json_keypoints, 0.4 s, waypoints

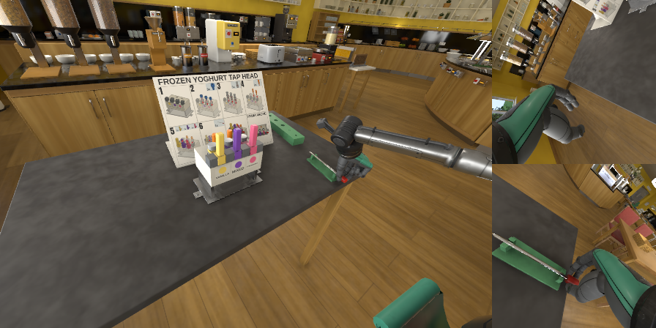R 433 -569 29, 0 0 -100, -4 -100 0, 12, tips 15 32 124, 24 59 125, 6 59 125, -10 40 62, -21 39 56. L 395 366 217, 10 24 -96, -95 32 -2, 38, tips 15 -20 124, 24 -73 125, 6 -73 126, -10 -40 66, -21 -39 59. Base. Head -26 30. Camera 150 -39 433, 70 -37 -61, -43 -90 7
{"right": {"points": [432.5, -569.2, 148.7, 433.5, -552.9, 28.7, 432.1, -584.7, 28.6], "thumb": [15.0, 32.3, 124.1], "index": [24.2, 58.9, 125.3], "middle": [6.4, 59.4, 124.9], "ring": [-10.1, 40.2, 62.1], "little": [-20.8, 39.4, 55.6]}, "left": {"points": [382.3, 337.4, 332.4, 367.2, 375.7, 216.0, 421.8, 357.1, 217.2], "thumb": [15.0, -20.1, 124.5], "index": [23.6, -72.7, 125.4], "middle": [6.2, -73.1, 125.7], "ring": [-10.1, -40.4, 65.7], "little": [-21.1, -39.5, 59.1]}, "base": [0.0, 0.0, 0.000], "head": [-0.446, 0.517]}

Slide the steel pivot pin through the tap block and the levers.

{"right": {"points": [439.6, -564.2, 191.2, 440.0, -553.8, 71.3, 440.0, -573.9, 71.2], "thumb": [18.0, 60.1, 113.2], "index": [20.8, 44.0, 119.4], "middle": [5.3, 45.4, 118.9], "ring": [-10.0, 41.2, 57.6], "little": [-20.8, 39.8, 52.7]}, "left": {"points": [382.3, 337.6, 332.3, 367.2, 375.8, 215.9, 421.9, 357.3, 217.1], "thumb": [15.2, -19.5, 124.5], "middle": [6.1, -73.1, 125.7], "ring": [-10.2, -40.7, 65.5], "little": [-21.5, -39.5, 58.5]}, "base": [0.1, 0.0, 0.000]}
